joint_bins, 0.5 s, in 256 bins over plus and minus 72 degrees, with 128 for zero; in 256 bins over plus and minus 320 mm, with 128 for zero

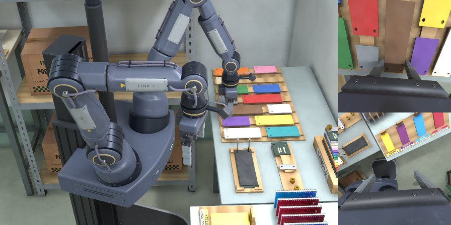R joints -19 0 -4 97 -19 89 17, 358 -226 313, 0 0 -100, 0 -100 0, 110. L joints 13 21 -19 124 -23 28 9, 321 365 13, 0 0 -100, 35 -94 0, 59. Torso joints 490. Base. Camera 651 -1148 1170, -29 74 -61, 94 34 -4

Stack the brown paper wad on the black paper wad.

128 128 128 128 128 128 128 255 125 124 128 129 126 132 128 108 128 128 128 128
